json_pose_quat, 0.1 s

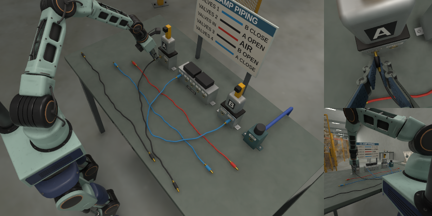R 663 238 67, 41 0 -91, 1 -100 0, 12. Base. Camera 79 -606 1008, 35 47 -81, 80 -59 0
{"arm": {"position": [0.663, 0.238, 0.067], "rotation": [0.001, -0.978, -0.006, -0.209], "gripper": 0.012}, "base": [0.000, 0.000, 0.000]}

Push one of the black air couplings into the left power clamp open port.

{"arm": {"position": [0.671, 0.238, 0.068], "rotation": [0.002, -0.976, -0.006, -0.216], "gripper": 0.000}}
